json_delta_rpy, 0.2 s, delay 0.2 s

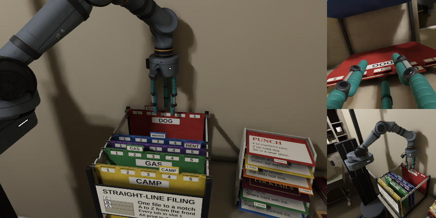R 503 380 291, 0 0 -100, -87 -49 0, 56. Camera 611 -329 674, -14 87 -47, 99 15 -2

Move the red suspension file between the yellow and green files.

{"arm": {"position": {"x": -0.3, "y": 0.3, "z": -6.3}, "grip": 0.12}}
